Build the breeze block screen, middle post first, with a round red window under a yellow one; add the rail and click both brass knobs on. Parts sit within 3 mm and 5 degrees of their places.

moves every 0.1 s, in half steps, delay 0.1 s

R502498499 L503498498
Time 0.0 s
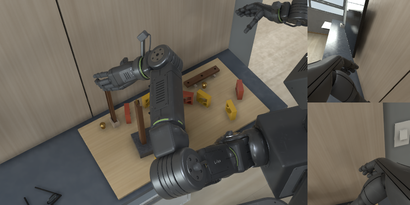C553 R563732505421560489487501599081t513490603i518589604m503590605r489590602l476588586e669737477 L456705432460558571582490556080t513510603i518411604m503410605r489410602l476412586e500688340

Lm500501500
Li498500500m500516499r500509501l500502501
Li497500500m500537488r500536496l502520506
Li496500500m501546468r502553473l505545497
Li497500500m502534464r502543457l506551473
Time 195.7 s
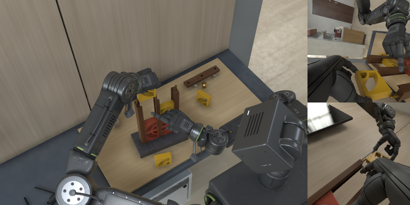C553 R489775433428544554450413504060t513490603i512587604m505536562r492534555l482533550e597780448 L478737440480582553406500465036t512493605i513426605m505462553r491464547l481465543e437728349

L506514498
L507514500
L506518498
L504524499
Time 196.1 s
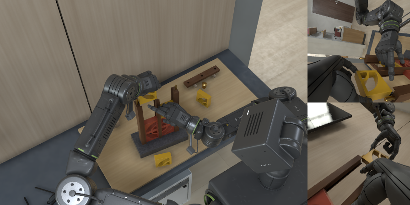C553 R486773439428544554450413504060t513490603i512587604m505536562r492534555l482533550e597778449 L478741440480583552407501463036t512493605i513426605m505462553r491464547l481465543e436730348

L502528499t503481498
L502522499
hold
hold
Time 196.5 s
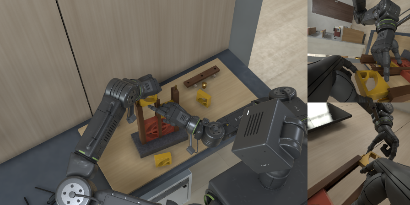C553 R486773439428544554450413504060t513490603i512587604m505536562r492534555l482533550e597778449 L478746440480583552407501463036t514493605i513426606m505462553r491464547l481465543e436732348

hold
hold
Lt500480498
hold
hold
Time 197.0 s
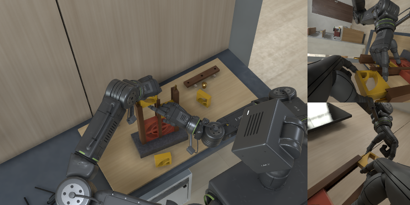C553 R486773439428544554450413505060t513490603i512587604m505536562r492534555l482533550e597778449 L479747440480583552407501464036t514493605i513426606m505462553r491464547l481465543e436732348

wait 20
Lt500481498
hold
hold
hold
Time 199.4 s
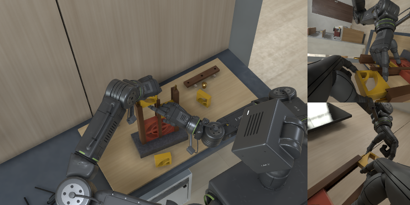C553 R486773439428544554450413505060t513490603i512587604m505536562r492534555l482533550e597778449 L479746440480583552407501464036t513493605i513426606m505462553r491464547l481465543e436732348

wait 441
Lt500486499i500515500
Lt500495500i500505500
Lt500501500i500499500
Lt500501500
Lt500502500i500499500
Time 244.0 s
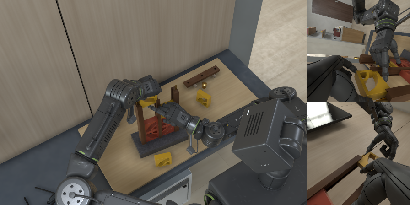C553 R486773439428544554450413505060t513490603i512587604m505536562r492534555l482533550e597778449 L479746440480583552407501464037t513494605i513424605m505462553r491464547l481465543e436732348

Lt500502500i500498500
Lt500507500i500494500m500500501r500501501l500500501
Ri500503499 Lt500508500i500494500m500501505r500500503
Li500497500m500500505r500501504l501502504
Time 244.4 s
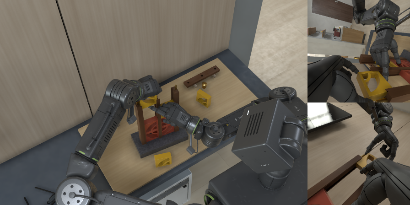C553 R486774439428544554450413505060t513490603i513587605m505536562r492534555l482533550e597778449 L479746440480583552407501464043t513497605i513421606m505462553r492464547l481465543e436732348

Ri500504499 Lm500500505l501501503
Ri501504499 Lm500500505r500503504l501501504
R502500499 Lr500501504l500501503
R502506499 L503494498r500501503l500501503
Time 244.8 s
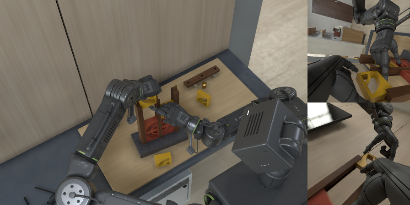C553 R486774439428544554450413505060t513490603i513588604m505536562r492534555l482533550e597778449 L479746440480583552407501464050t513504605i513418605m505463560r492466552l482467547e436732348

R502530499 L503468493
R502560499i500502499 L504444488497498499500t500498500i500502500m500500501r500500501e505468504
R503586498 L499448477488488496500t500493500i500508500
R503598498e510540472 L494470468480478491500t500489500i500511500
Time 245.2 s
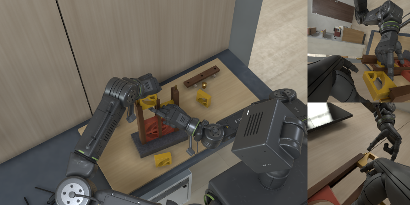C553 R486778439428544554450413505061t513490603i514590603m505536562r492534555l482533550e598780448 L479743439480583552407501463049t513503605i513418606m505463562r492467555l482468550e436730348

R504588495i499501500e506534477 L488496463473470489500t500490500i500511500
R503568493e502524482 L484510460470466486500t500490500i500511500
R508538483i499500500 L483518459470466484500t500491500i500504500
R515512471 L483520459469466482500i500504500
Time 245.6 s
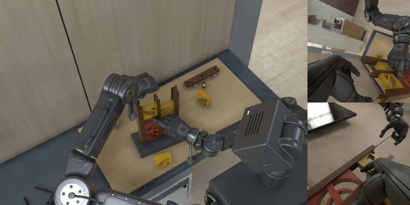C553 R487793438428544554450413504061t512490603i513590603m505536562r492534555l482533550e599786443 L477740433479590537413500450031t513491605i513432606m505463563r492466555l482468550e436726345

R529488453 L483520459471466481500t500498499i500506499m500500499
R543470446 L482520457472464480500t500501500i500502500m500501500
R572456460i500499500e549488506 L481520460473464477500t500498499i500504499
R596450485e579470515 L481522460475466476500t500499500i500499500
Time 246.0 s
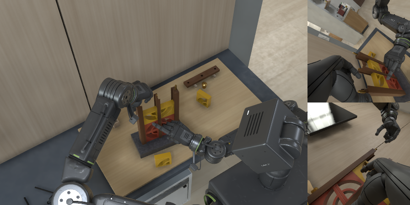C553 R490793432428544554450413504061t512490603i512590603m505536562r492534555l482533550e602788441 L474744426484597517425499434022t513486604i513438605m505463562r492466555l482468550e435726341

R600452507e590460518 L482524462476466475500
R585462514e584462512 L483526463476466475500m500499500
R554476510 L484530465478466474500
L486536468479466471500
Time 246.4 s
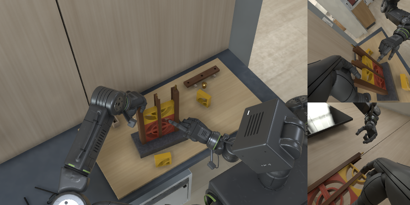C553 R505785431428544554450413505061t512490603i513589604m505536562r492534555l482533550e615783444 L470748419497600501440499420021t513485604i513437605m505464563r492466555l482468550e434728335

R508496502 L490542473480466470500
L492546477484466468500
L497550481486466468500
L499554484488466467500
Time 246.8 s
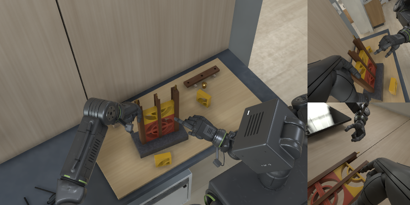C553 R508784432428544554450413505061t512490603i513589603m505536562r492534555l482533550e618782444 L469754415513599491454498411022t513485604i513437605m505463563r492466555l482468550e433732329

L503560486488466467500
L506564491490466466500
L509570496493466467500
L512574500494466466500
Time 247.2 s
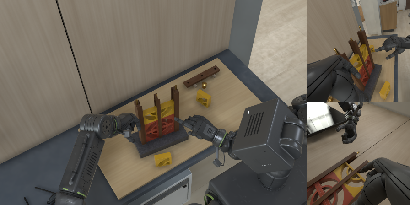C553 R508784432428544554450413505061t512490603i513589603m505536562r492534555l482533550e618782444 L469764412536593489475498403022t513485604i513437605m505463563r492466555l482468550e433737323

L514580500497466466500
L518582502499466465500
L518584502501466466500e505526478
L519584504503466465500e504524481
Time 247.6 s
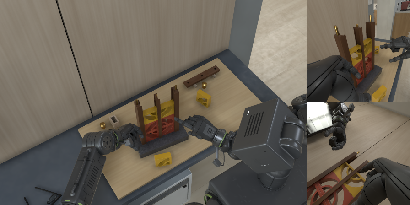C553 R508784432428544554450413505061t512490603i513589603m505536562r492534555l482533550e618782444 L472777412555583496494499400022t513485604i513437605m505463563r492466555l482468550e434742317

L519584504503466465500
L519584504504468466500
L524580504505474475500
L527570504504482483500
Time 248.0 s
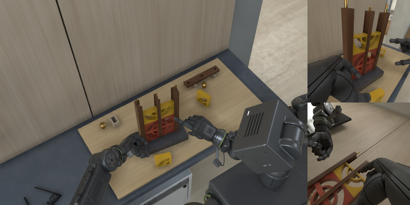C553 R508784432428544554450413505061t512490603i513589603m505536562r492534555l482533550e618782444 L476791414571570509513499401022t513485604i513437605m505463563r492466555l482468550e435747315

L521548503
L513524501
hold
hold
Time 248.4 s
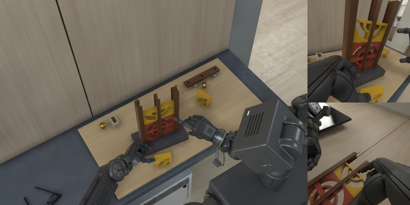C553 R508784432428544554450413505061t512490603i513589603m505536562r492534555l482533550e618782444 L479801415575564516521499402022t513485604i513437605m505463563r492466555l482468550e435751316

hold
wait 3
L501498502
hold
hold
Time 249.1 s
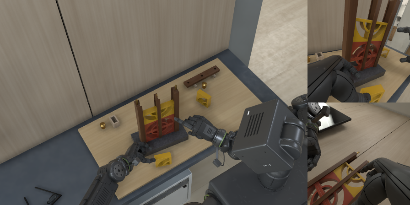C553 R508784432428544554450413505061t512490603i513589603m505536562r492534555l482533550e618782444 L479801415575564516521499402022t513485604i513437605m505463563r492466555l482468550e435751316

hold
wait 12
L516512502t500499500i500501500
L528526503
L540538507
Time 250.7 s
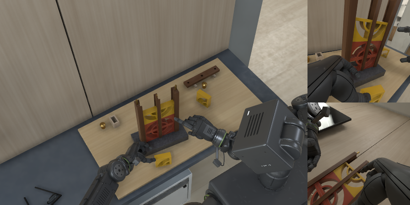C553 R508784432428544554450413504061t512490603i513589603m505536562r492534555l482533550e618782444 L479801415575564516521499402022t513485604i513437605m505463563r492466555l482468550e435751316

L543540508t500497500i500502500
L540538507t500495500i500504500
L534532504i500504500
L521520503t499496500i499504500
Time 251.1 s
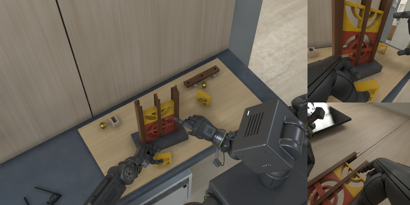C553 R508784432428544554450413505061t512490603i513589603m505536562r492534555l482533550e618782444 L486808417575564516521499402016t513481604i513440605m505463563r492466555l482468550e435753321

Lt499496500i499504500
Lt500496500i500504500
L504502499500500500500t500496500i500505500m500500501
Lt500501500i500505500
